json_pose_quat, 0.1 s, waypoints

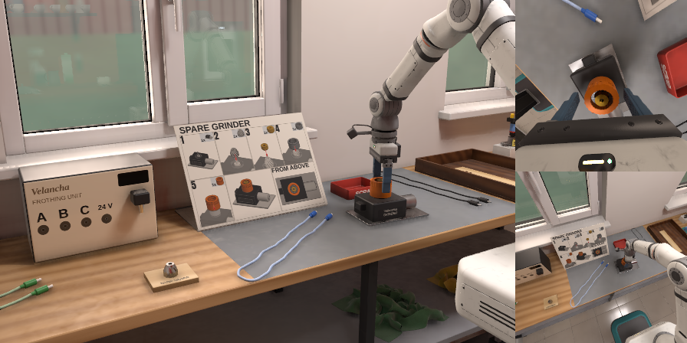R 639 -38 98, 0 0 -100, 91 -41 0, 83. Base. Camera -434 893 525, 86 -44 -27, -46 -89 -2
{"arm": {"position": [0.639, -0.038, 0.098], "rotation": [0.001, 0.840, 0.542, 0.002], "gripper": 0.083}, "base": [0.000, 0.000, 0.000]}

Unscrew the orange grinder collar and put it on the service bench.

{"arm": {"position": [0.640, -0.037, 0.098], "gripper": 0.047}}
